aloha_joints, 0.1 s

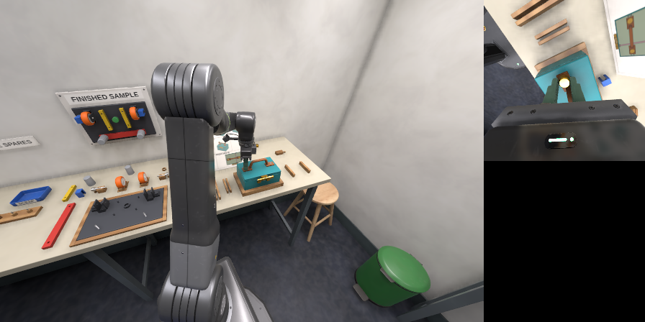R joints 37 32 81 0 68 83, 422 -349 123, 0 0 -100, 87 -49 0, 23. Torso joints 408. Base. Camera -93 -44 613, 69 -38 -61, -48 -87 0
[0.638, 0.553, 1.406, 0.002, 1.182, 1.447, 0.21, 0.408, 0.000, 0.000, 0.000]

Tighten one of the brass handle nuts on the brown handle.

[0.638, 0.551, 1.409, 0.003, 1.181, 1.901, 0.30, 0.408, 0.000, 0.000, 0.000]
